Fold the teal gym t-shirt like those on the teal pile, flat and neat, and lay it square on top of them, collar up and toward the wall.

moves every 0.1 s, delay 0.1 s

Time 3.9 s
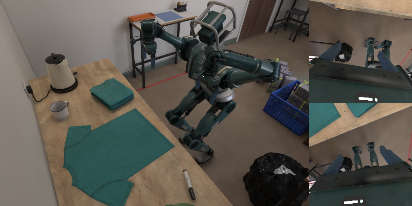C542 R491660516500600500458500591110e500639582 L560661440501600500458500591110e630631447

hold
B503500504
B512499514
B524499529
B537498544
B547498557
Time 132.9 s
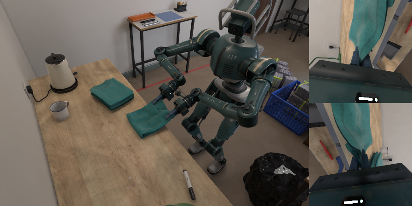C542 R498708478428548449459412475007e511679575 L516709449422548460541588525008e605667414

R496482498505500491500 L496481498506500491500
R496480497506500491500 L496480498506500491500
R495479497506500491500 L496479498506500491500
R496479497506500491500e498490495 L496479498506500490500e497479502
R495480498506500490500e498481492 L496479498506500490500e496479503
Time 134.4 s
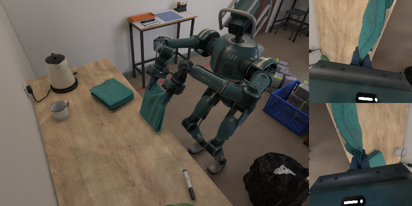C542 R493676475462587470425452455007e509654562 L511677446455587480575548545008e599644418

R500482501504500493500 L501482501504500493500
R502483501504500494500 L502483502504500494500
R503484501504500494500 L503484502504500494500
R503486502503500495500 L503486501503500494500e497490507
R503487502503501495500 L503487502503500495500e497489507
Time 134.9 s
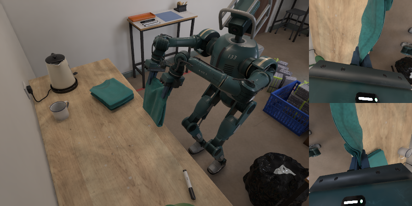C542 R493667475473593477420465451007e511648556 L512668446467593487580535549008e595639423

R503488502503500496500e504486496 L503488502503500496500
R503490501502500497500e503486498 L503490502502500496500
R501494501501500498500 L502494501
hold
hold
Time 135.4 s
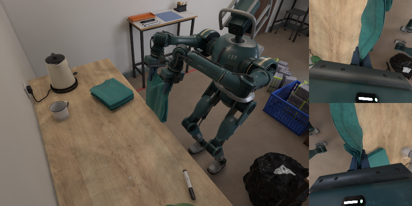C542 R495662476479596480418472450007e513642554 L513663447473596491582528550008e594634426

hold
hold
hold
hold
R499500500
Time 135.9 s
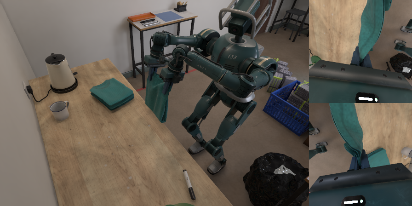C542 R495662476479596480418472450007e513642554 L513663447473596490582528550008e594634426

hold
hold
hold
hold
hold
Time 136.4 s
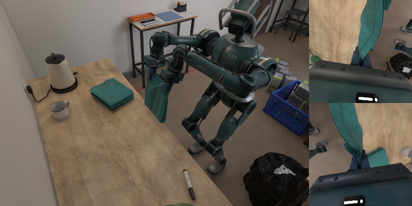C542 R494662476479596480418472450007e513642554 L513663447473596490582528550008e594635426

hold
hold
R506498501501501499500 L505498500501501499500
R512496501502503498500e503490499 L509495499502503498500
R517493500502504497500e504485500 L513493498502504497500
